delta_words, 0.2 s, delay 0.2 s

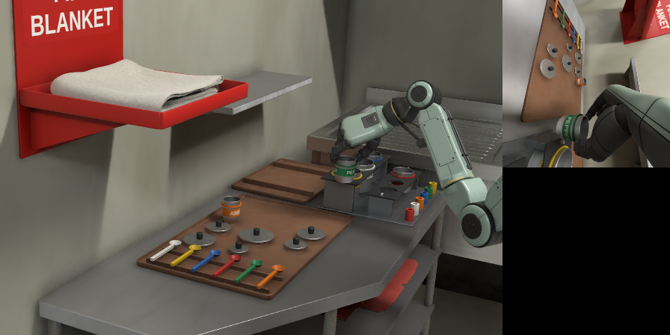R 272 549 1881, -22 77 60, -94 -2 -33, 29, tips 19 24 149, 19 89 150, 8 54 76, -14 52 67. Base. Camera 716, 1 30 95, 100 -5 0

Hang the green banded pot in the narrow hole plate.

R right 91 down 10 away 45 tipaway 0 close 15t501511499i501489498m500500500r500500500 B500500500
